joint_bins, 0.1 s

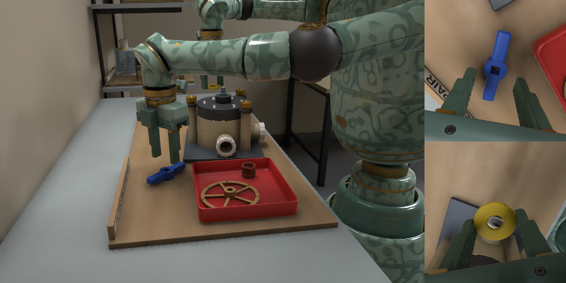R joints 105 36 -92 104 -123 108 92, 500 -150 151, 0 0 -100, -86 -50 0, 48. L joints 90 18 -82 53 113 -106 -68, 644 167 69, -1 -1 -100, -70 72 0, 47. Torso joints 252. Base. Camera 621 858 372, -11 -92 -37, -99 12 -2

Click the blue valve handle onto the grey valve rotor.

131 119 132 124 128 134 143 89 128 128 128 128 128 128 128 108 128 128 128 128
